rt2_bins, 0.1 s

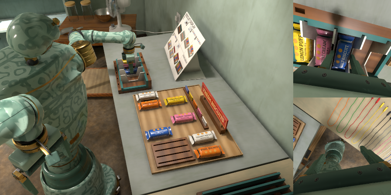R 370 -243 314, 0 0 -100, 0 -100 0, 110. L 113 578 55, 0 0 -100, 62 -78 0, 49. Base. Camera 753 -400 838, -36 66 -66, 89 46 -3

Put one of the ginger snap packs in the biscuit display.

0 128 128 128 128 128 128 0 129 127 143 128 128 128 141 128 128 128
